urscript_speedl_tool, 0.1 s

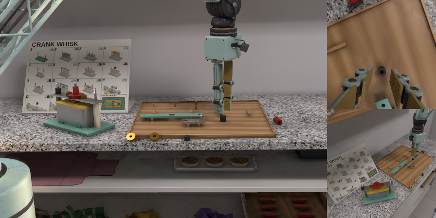R 190 425 1537, 0 100 0, -56 0 -83, 40. Base. Camera 492, -1 27 96, 100 3 0

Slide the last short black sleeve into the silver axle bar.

speedl(in_tool([0.000, 0.000, 0.079, 0.00, 0.00, 0.00]), a=5)
rq_move(197)
set_base([0.000, 0.000, 0.00])
